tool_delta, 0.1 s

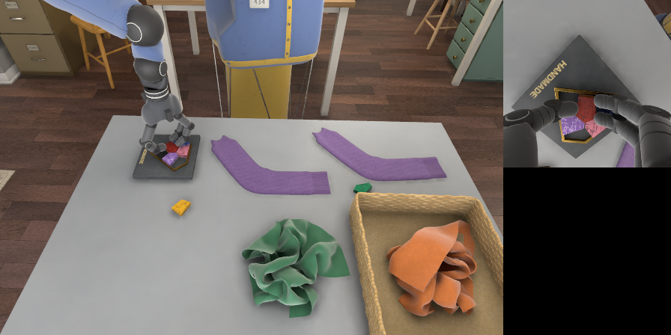R -247 694 747, 0 100 -1, 75 0 66, 24, tips 0 -25 159, 15 19 160, -15 22 161. Camera 726, 0 73 69, 100 0 0

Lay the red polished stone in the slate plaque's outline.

R500500499500500500485t500502499i500499500m500498499
